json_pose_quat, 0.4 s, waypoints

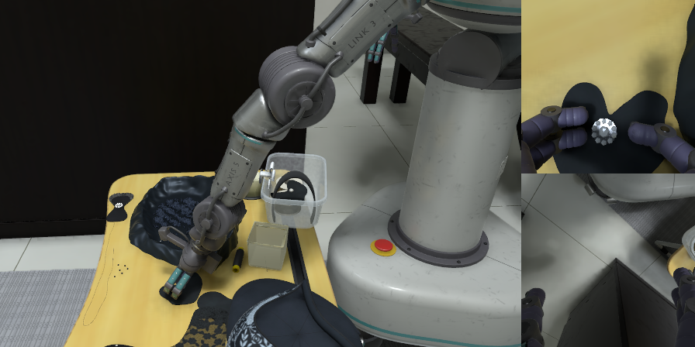R 240 -160 541, 0 0 -100, 0 100 0, 83, tips 0 -50 96, 8 49 97, -8 49 97. L 271 426 271, 36 25 -90, 35 -93 -12, 24, tips 0 18 83, 8 -17 85, -8 -17 85. Camera -200 780 838, 55 -66 -52, -76 -65 1
{"right": {"position": [0.240, -0.160, 0.541], "rotation": [0.000, 0.000, 1.000, 0.000], "gripper": 0.083, "thumb": [0.000, -0.050, 0.096], "index": [0.008, 0.049, 0.097], "middle": [-0.008, 0.049, 0.097]}, "left": {"position": [0.271, 0.426, 0.271], "rotation": [0.098, -0.961, -0.161, -0.202], "gripper": 0.024, "thumb": [0.000, 0.018, 0.083], "index": [0.008, -0.017, 0.085], "middle": [-0.008, -0.017, 0.085]}}

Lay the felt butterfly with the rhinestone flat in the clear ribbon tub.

{"left": {"position": [0.270, 0.426, 0.270], "rotation": [0.099, -0.961, -0.160, -0.201], "gripper": 0.012, "thumb": [0.000, 0.013, 0.084], "index": [0.008, -0.009, 0.085], "middle": [-0.008, -0.011, 0.085]}}
